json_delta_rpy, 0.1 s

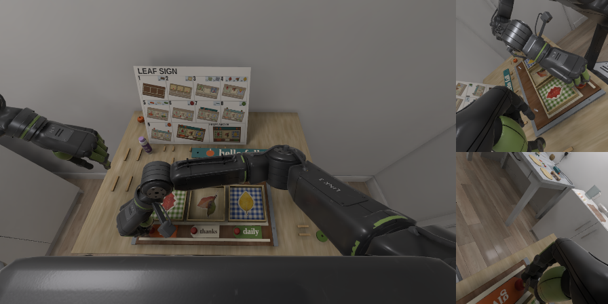R 188 242 862, -1 0 -100, -49 87 0, 0, tips 15 42 124, 23 49 125, 7 49 125, -10 41 57, -22 41 51. L 322 356 997, 0 0 -100, 1 100 0, 18, tips 15 -23 124, 15 -70 125, 6 -43 74, -10 -40 66, -21 -39 60. Base. Head 0 56. Camera 93 5 1405, 56 0 -83, 0 -100 0

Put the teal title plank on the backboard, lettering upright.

{"right": {"position": {"x": -0.7, "y": -0.5, "z": 1.1}, "ring": {"ring_x": -0.2, "ring_y": 1.4, "ring_z": -0.5}}, "left": {"position": {"x": -0.1, "y": -0.5, "z": 0.2}}}
